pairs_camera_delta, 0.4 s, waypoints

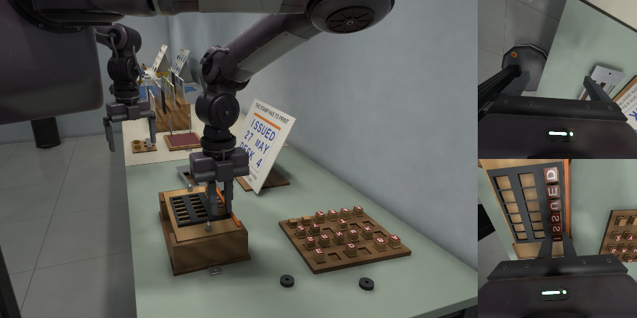R -37 100 729, 2 93 36, 95 -13 29, 19. L -305 -47 1008, 1 93 36, 82 -21 53, 110. Base. Camera 1203, -1 -93 -36

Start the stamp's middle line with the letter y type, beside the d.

R: position x=+0 y=-3 z=-1 rotation rx=+0.0 ry=+0.0 rz=+0.0 grip=+8 | L: position x=+0 y=+0 z=+0 | base forward=+0 left=+0 turn_left=+0.0
